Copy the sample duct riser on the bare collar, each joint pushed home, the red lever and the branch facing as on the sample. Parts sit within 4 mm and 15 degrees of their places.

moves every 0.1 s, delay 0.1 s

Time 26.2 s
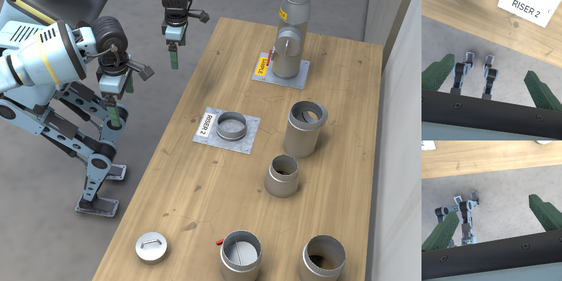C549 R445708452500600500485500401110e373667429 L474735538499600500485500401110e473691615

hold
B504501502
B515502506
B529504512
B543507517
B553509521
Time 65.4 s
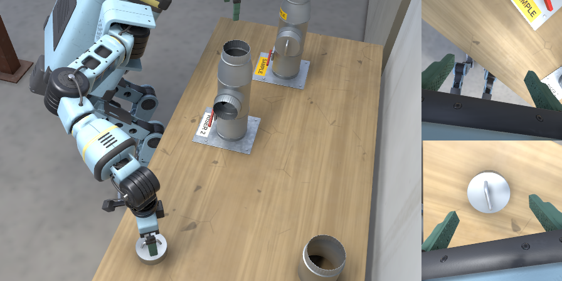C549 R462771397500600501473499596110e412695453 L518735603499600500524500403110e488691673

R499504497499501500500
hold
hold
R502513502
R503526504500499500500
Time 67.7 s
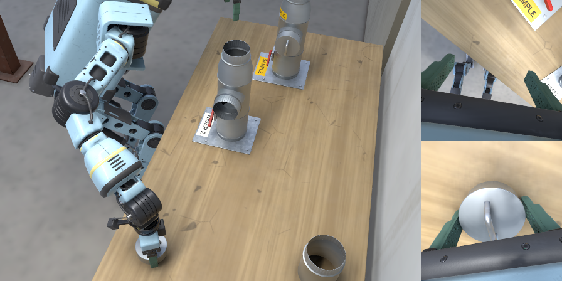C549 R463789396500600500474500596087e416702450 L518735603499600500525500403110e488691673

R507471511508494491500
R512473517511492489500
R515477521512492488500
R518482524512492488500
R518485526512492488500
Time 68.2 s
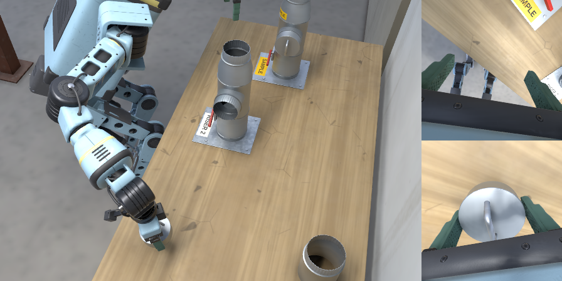C549 R468774403514598515463491592087e411701452 L518735603499600500525500403110e488691673

R519487528512492488500
R520489529512492488500e495516501
R520489528511492488500e497516500
R519489528511492488500
R519488528512492488500
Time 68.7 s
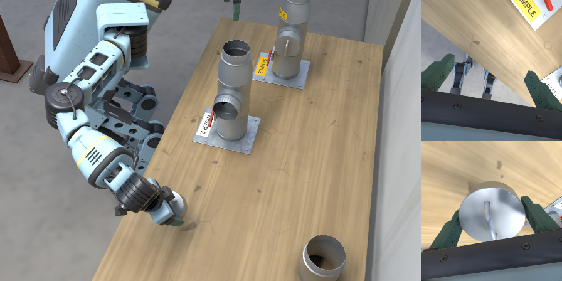C549 R477767418531587539446482582087e408708453 L518735603499600500525500403110e488691673

R519488528512492488500
R519488528512492488500
R518488528512492488500
R518488528512492488500
R518488528512492488500
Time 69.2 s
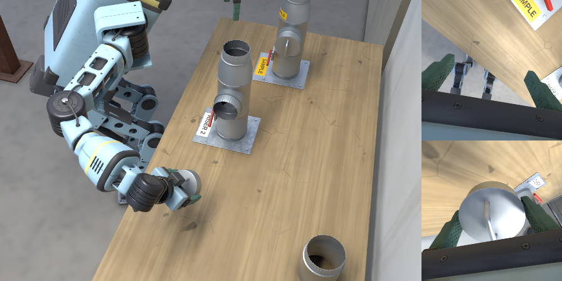C549 R487761433540568562430479569087e409715453 L518735603499600500525500403110e488691673

R518488528512492488500
R518487528511492488500
R517487527511492488500
R517487527512492487500
R517487527512492487500
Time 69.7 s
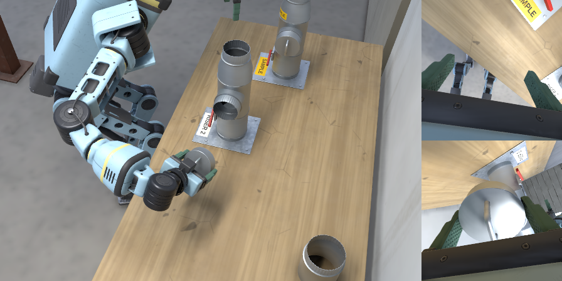C549 R496754448541543580417482553087e412722452 L518735603499600500525500403110e488691673

R516487527511492488500
R515488527511492488500e512518500
R515489528512491488500e515519500
R514490529512491488500
R513492529511493489500
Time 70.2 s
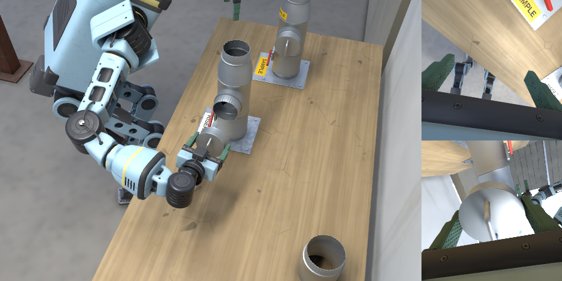C549 R504747463534515593407493535087e419732452 L518735603499600500525500403110e488691673

R511494528507495492500
R508497526504497496500
R505499516
hold
R500500500
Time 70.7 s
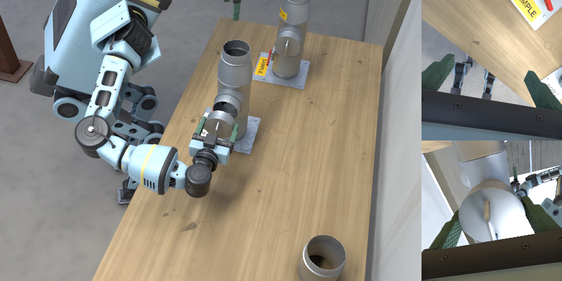C549 R509745477527500596404500527087e422736452 L518735603499600500525500403110e488691673

hold
hold
R501498502
R502497504
R502497505
R502497505
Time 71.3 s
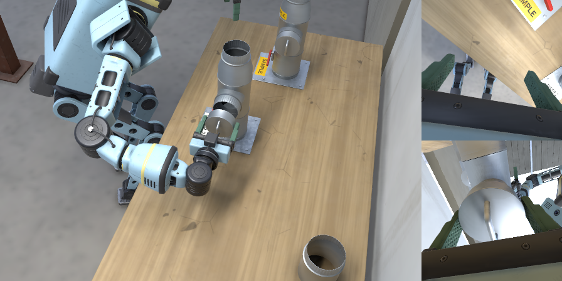C549 R510744478527500596404500527087e422736452 L518735603499600500525500403110e488691673

R502497504
R502497504500501500500
R502497505
R502497505
R502497505
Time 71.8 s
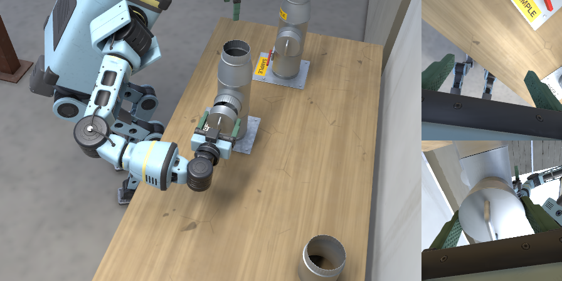C549 R511743480528500596404500528087e422735452 L518735603499600500525500403110e488691673

R502497505
R502497504e500503501
R502498505
R502499505
R501500506
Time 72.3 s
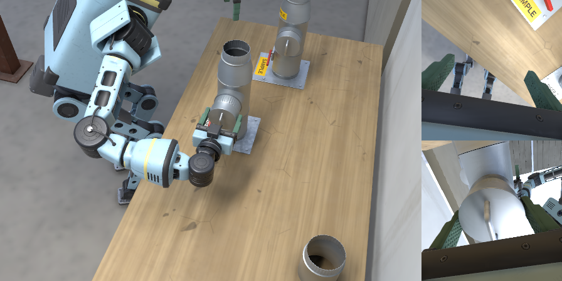C549 R512741483528500596404500528087e422736452 L518735603499600500525500403110e488691673

R501500506
R502500505
R502500505
R502500506
R501500506
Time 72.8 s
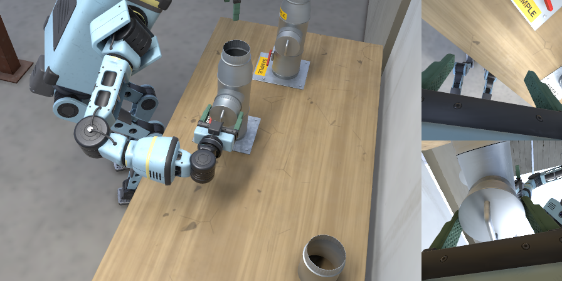C549 R513741486528500596404500528087e422736452 L518735603499600500525500403110e488691673

R501500505
R502500505
R502500505
R501499504
R501499503
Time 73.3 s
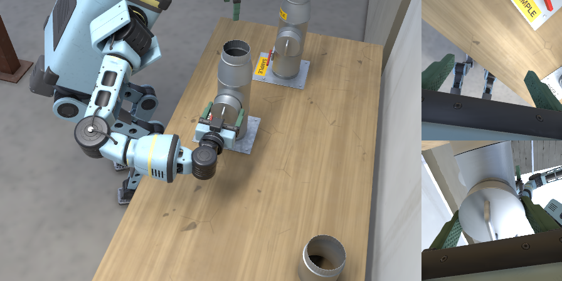C549 R514741489528500596404500528087e422736452 L518735603499600500525500403110e488691673

R501500503
R501500503
hold
hold
hold
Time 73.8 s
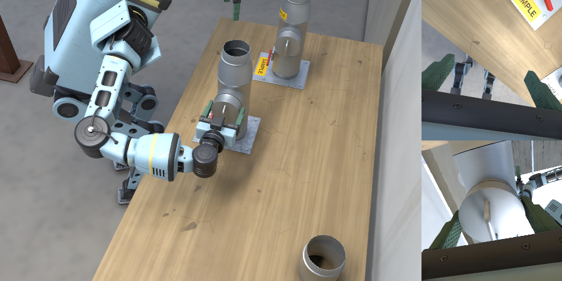C549 R514741490528500596404500528087e422736452 L518735603499600500525500403110e488691673

hold
R500500500500500500523
hold
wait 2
R499500499
R497500491
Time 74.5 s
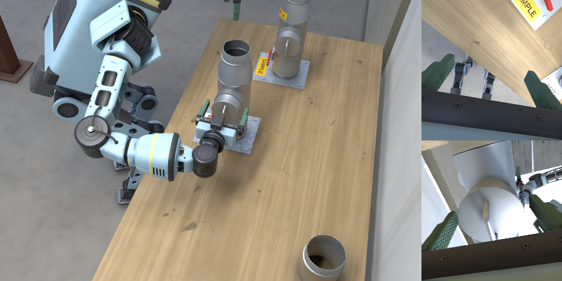C549 R514741490528500596404500528110e422736452 L518735603499600500525500403110e488691673

R494500480
R490499467e499499500
R487496457e500499500
R485489452e504497498
R485482452e509495496
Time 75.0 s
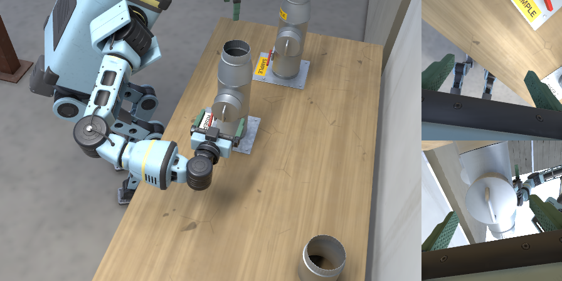C549 R510740477528500596404500528110e422735452 L518735603499600500525500403110e488691673

R488481459e509495497
R491484469e509495497
R495490484e506498498
R498496495e503500499
hold
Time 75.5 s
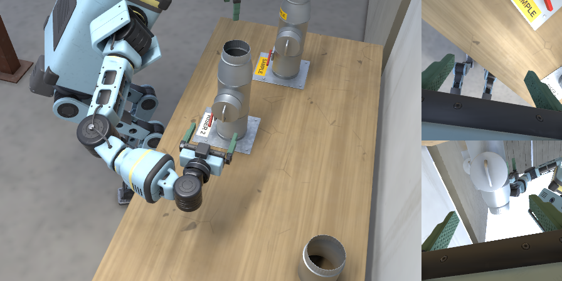C549 R505733458528500596404500528110e426733451 L518735603499600500525500403110e488691673

hold
hold
hold
hold
hold
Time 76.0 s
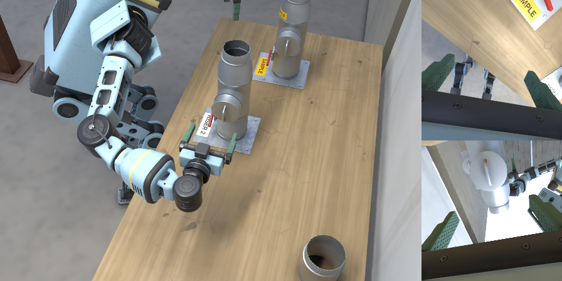C549 R505732458528500596404500528110e426733450 L518735603499600500525500403110e488691673

hold
hold
hold
hold
hold
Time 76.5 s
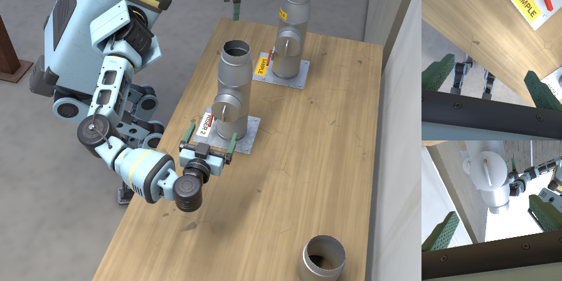C549 R505732458528500596404500528110e426733450 L518735603499600500525500403110e488691673

done
